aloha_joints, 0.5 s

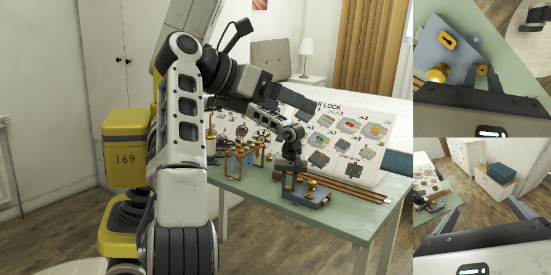R joints 42 87 45 140 -70 100 34, 252 -293 492, 90 13 -42, 24 -94 22, 110. L joints 81 50 -99 98 -99 76 -55, 447 241 40, 0 1 -100, -97 26 0, 24. Torso joints 359. Base. Camera 65 -882 652, 7 94 -34, 100 -8 0
[1.412, 0.873, -1.731, 1.718, -1.727, 1.318, -0.954, 0.21, 0.731, 1.514, 0.790, 2.440, -1.219, 1.752, 0.589, 1.00, 0.359, 0.000, 0.000, 0.000]

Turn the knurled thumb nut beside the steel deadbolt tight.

[1.440, 0.866, -1.769, 1.715, -1.699, 1.288, -2.143, 0.12, 0.732, 1.511, 0.791, 2.441, -1.219, 1.755, 0.589, 1.00, 0.359, 0.000, 0.000, 0.000]
